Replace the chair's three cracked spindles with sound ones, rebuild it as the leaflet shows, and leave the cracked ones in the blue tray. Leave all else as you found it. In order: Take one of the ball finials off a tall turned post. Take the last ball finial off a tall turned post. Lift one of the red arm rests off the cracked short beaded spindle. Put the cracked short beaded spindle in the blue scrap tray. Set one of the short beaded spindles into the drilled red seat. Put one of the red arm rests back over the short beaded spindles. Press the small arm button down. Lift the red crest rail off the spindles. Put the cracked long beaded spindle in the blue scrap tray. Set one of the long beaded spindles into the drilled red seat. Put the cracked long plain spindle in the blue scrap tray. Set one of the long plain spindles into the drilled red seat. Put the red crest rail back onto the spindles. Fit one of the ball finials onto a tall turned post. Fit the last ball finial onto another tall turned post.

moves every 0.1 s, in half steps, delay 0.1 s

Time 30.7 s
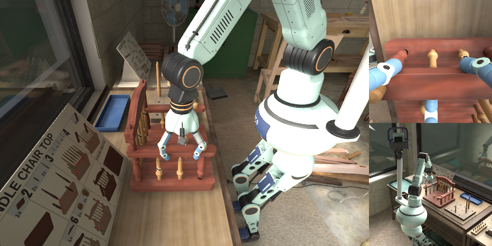C538 R503613364501600501415500552067t500451646i543524647m478514648e556493400

R492500446500542500500
R489498441500546500500
R483500441500548500500
R476500442498550501500
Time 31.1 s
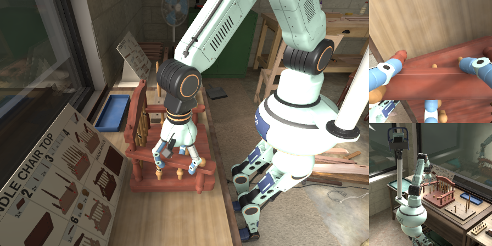C538 R501613353501600501434500575067t500451646i543524647m478514648e555496396

R471500446498550501500
R468500448500548500500
R462500451500548500500
R456500456498548501500
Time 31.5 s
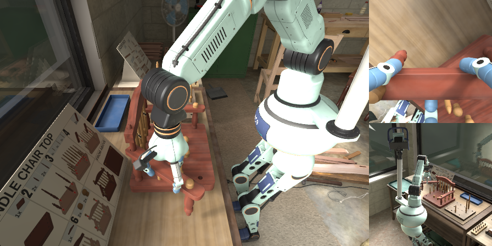C538 R493613340501600501471499596067t500451646i543524647m478514648e550507387

R452498460498550501500
R451500465500548500500
R455506473501542502500
R466514482501530502500
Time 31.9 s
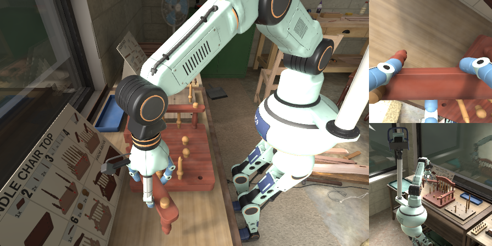C538 R484614333501600501503499600067t500451646i543524647m478514648e546515383

R481522490503516503500
R493532495504506505500
R500534497
R502532499504500502500
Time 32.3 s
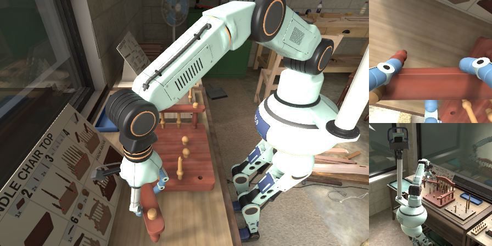C538 R480620331499600504515496599067t500451646i543524647m478514648e543525380

R500518500
hold
hold
Rt500489500i508504500m490506500
Rt500481499i513508499m488507500
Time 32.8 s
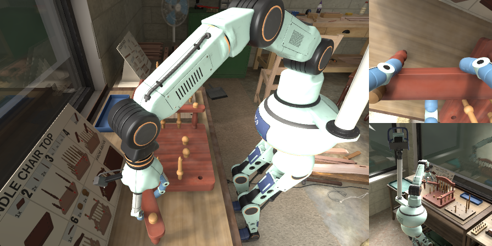C538 R480623331499600506515495599067t500451646i544524647m478514648e543526379

Rt500474497i517510498m488507500
R500502500t500492499i508505499m487507499
Rt500506500i498499500m493503499
Rt500512502i493497501m497501499
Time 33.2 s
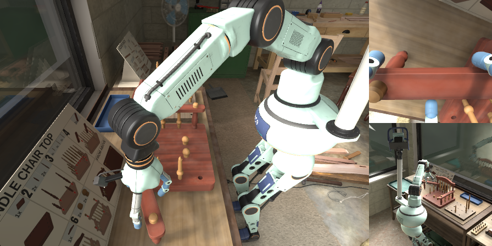C538 R480623331499600505515495599103t500430645i558533646m464522647e543526379

Rt500509501i493497501m500499500
hold
hold
R500470500t500512500i490494500m510494500
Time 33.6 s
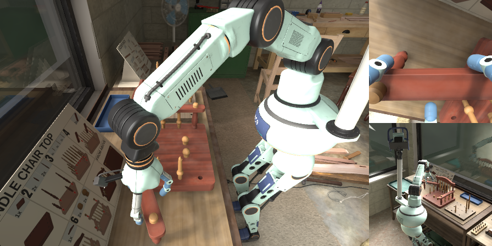C538 R480623331499600505515495599091t500442646i551529647m463522647e543526379

R501442502500498500500i490494500m511494500
R504434507493488498500t500510500i490494500m511493500
R506446513486476496500t500511500i490494500
R507468520479466497500t500512500i490494500m505497500
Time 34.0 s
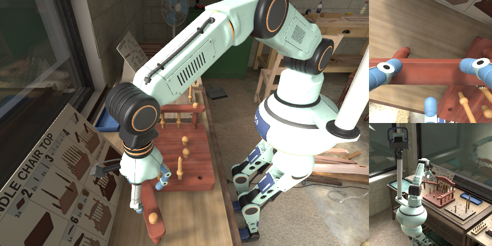C538 R481612332499600502508498600067t500453646i541524647m473516647e545517383

R510492523475460498500t500512500i490494500m504498500
R512500526474460501500t500512500i489494500
R515502527476462503500t500512500i489494500
R518504530477464507500t500503499i496498499m505497498
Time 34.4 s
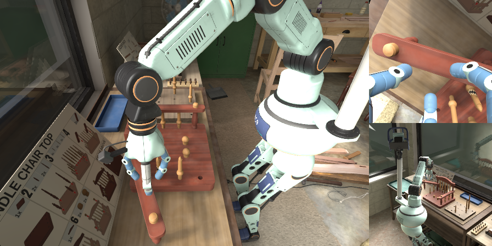C538 R483609336501599486483514597047t500467646i530517647m477513647e546509390

R518504530477466510500t500509497i487492495m514492494
R521502530479468510500t500503499i496497498m504497498
R522502531481472511500t500511497i487492495m511494495
R525502532482474513500t500498502i503502503m492504503
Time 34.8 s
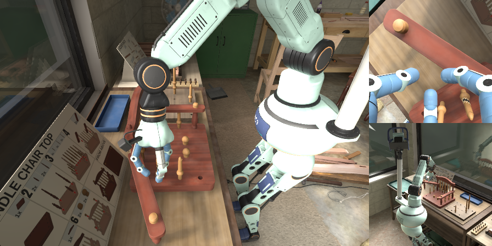C538 R487610342501595469457528586025t500477645i519511644m486508643e548502398

R523502533484478512500t500503499i496498499m501499499
R520502535485480510500t500495503i506504504m491505504
R514502538485484510500i504502502
R509502537482486510500
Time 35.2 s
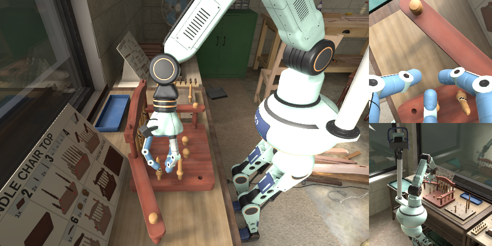C538 R493610349499590456439534572026t500477646i518511645m483510645e551495407

R506502537482488510500t500499500m497502501
R503504540482488510500i501501500
R500506543481488511500
R496510544482488513500
